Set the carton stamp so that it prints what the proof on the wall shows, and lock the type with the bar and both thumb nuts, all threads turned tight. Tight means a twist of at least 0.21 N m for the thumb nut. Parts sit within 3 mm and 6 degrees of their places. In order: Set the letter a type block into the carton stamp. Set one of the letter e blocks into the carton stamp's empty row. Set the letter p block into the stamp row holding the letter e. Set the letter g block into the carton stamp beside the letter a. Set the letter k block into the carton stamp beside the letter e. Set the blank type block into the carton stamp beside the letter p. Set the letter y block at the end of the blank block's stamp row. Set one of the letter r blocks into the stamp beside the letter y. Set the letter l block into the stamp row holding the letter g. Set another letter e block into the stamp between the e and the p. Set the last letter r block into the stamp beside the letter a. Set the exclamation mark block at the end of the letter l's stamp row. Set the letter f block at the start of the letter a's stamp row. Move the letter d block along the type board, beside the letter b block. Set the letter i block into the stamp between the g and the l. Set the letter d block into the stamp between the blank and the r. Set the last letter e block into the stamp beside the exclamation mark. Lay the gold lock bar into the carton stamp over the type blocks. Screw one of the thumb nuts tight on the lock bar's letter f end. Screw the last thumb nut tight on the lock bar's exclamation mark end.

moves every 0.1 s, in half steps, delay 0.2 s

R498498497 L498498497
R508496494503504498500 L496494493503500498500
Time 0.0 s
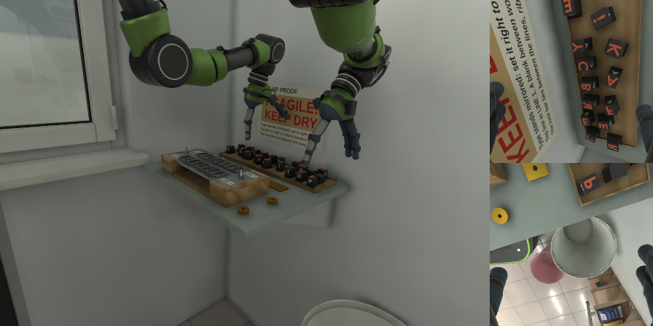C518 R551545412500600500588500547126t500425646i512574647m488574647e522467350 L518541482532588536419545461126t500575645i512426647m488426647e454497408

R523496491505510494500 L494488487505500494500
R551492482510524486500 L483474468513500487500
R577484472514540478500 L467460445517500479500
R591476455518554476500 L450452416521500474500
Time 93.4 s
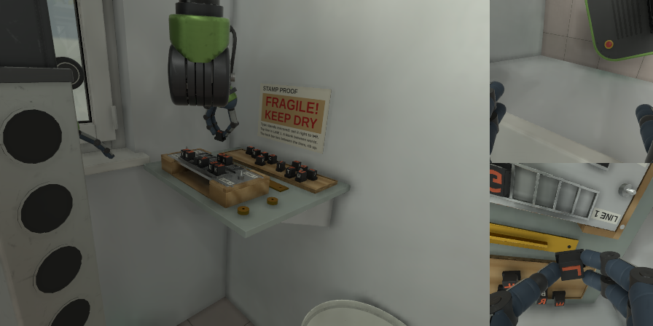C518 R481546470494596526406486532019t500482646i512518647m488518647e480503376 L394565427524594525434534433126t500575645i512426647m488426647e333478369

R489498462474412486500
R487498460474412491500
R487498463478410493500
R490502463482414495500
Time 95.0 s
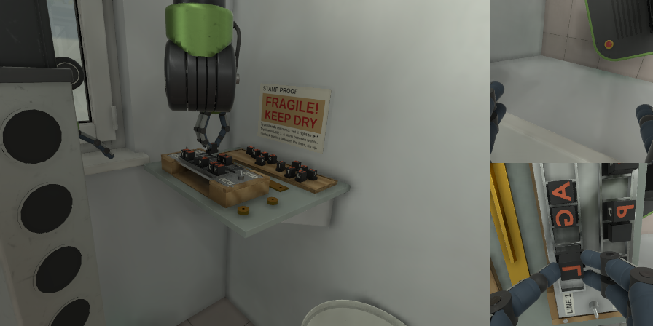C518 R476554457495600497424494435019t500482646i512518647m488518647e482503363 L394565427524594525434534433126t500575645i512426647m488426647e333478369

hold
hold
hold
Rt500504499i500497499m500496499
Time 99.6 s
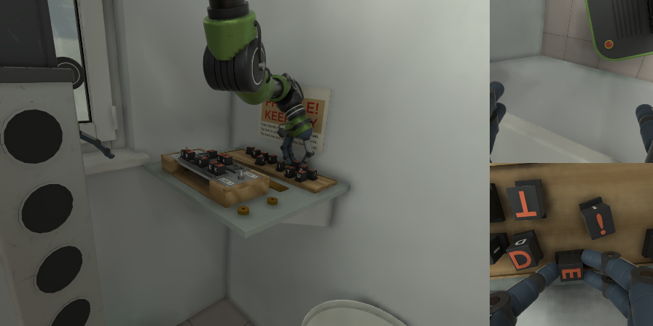C518 R544568470507599511431496573020t500481647i512518648m488518647e494498398 L394565427524594525434534433126t500575645i512426647m488426647e333478369

R501494497t500506497
R499472498t500507498i500495499m500495499
R498446497i500495499
R491416494500496500500
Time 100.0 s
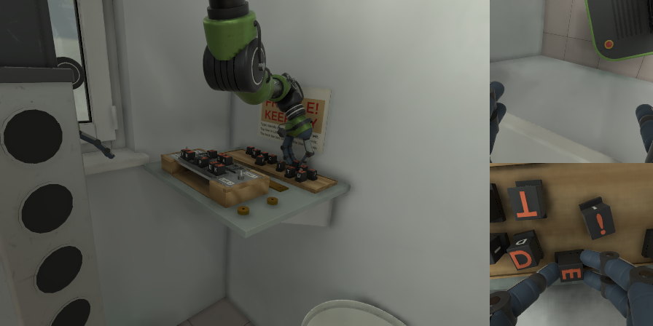C518 R544567470507599511431496573019t500481645i512518647m488518647e494498398 L394565428524594525434534433126t500575645i512426647m488426647e333478369

R478398486500486500500
R448406470501466502500
R420432453501446502500
R396462440500432500500
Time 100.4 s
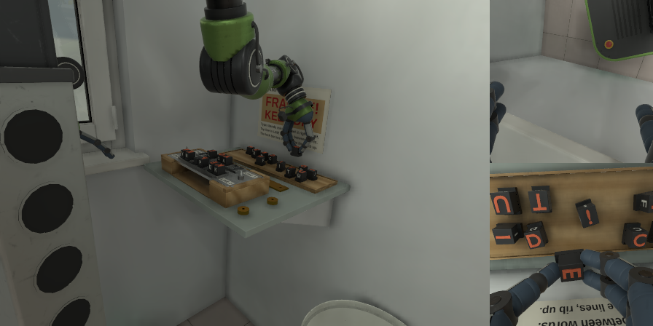C518 R540551468506599512426496567019t500482646i512518647m488518647e491499393 L394565428524594525434534433126t500575645i512426647m488426647e333478369

R387482434500424500500
R382494433500422500500
R382498433501422502500
R383500434501422502500
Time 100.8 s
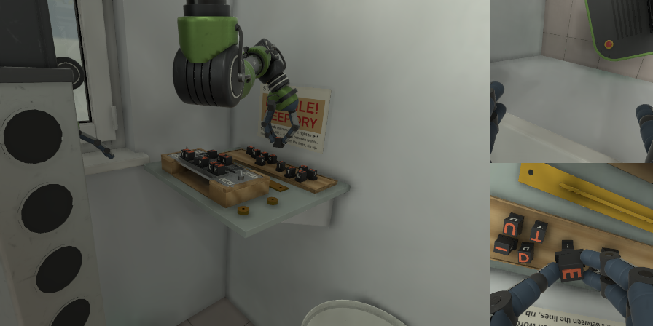C518 R521546457500599514405496530019t500482646i512518647m488518647e482503373 L394565427524594525434534433126t500575645i512426647m488426647e333478369

R385500433499422503500
R386498435499422503500
R384498436499422503500
R384498436501422502500
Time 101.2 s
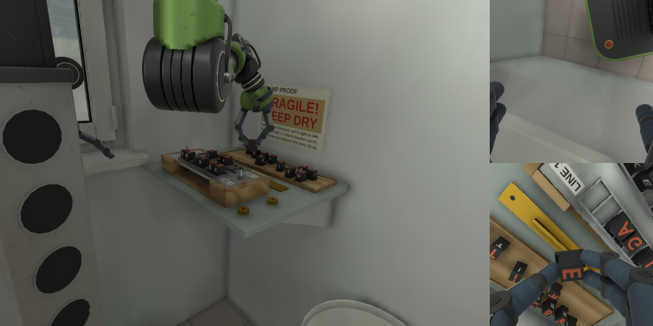C518 R501546446493599512402496483019t500482646i512518647m488518647e479502351 L394565427524594525434534433126t500575645i512426647m488426647e333478369

R389502440501426502500
R410512450499440503500
R438520465499456503500
R465520480499476503500
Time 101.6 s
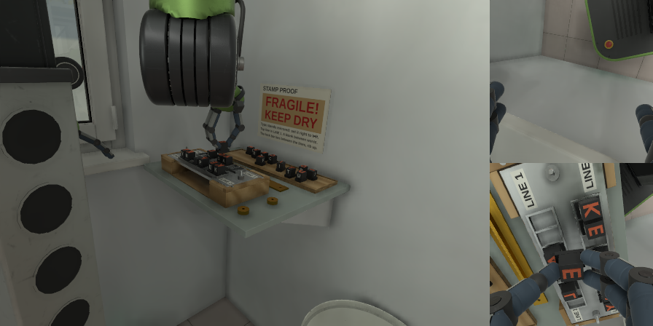C518 R481546435489599508419496442019t500482646i512518647m488518647e485497336 L394565427524594525434534433126t500575645i512426647m488426647e333478369

hold
hold
hold
hold
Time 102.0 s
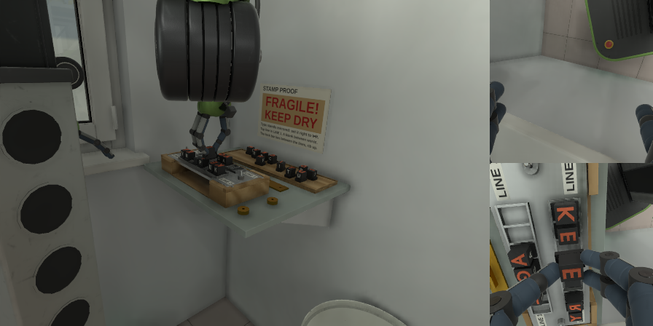C518 R477549432487599506425495434019t500482646i512518647m488518647e488496333 L394565427524594525434534433126t500575645i512426647m488426647e333478369

R500522500
R499542503498502501500
R499552503
R501544502498502501500
R500526500
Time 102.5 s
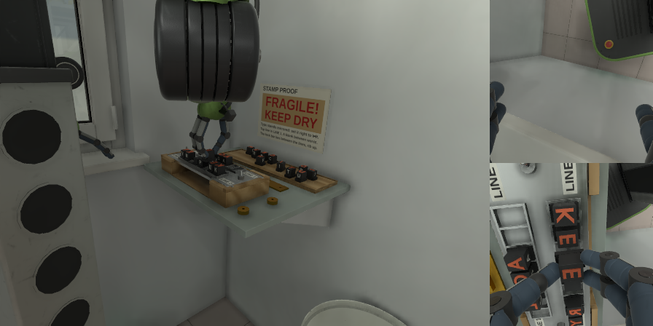C518 R477553432487599506425494434019t500482646i512518647m488518647e488496333 L394565427524594525434534433126t500575645i512426647m488426647e333478369

R500512500
hold
hold
hold
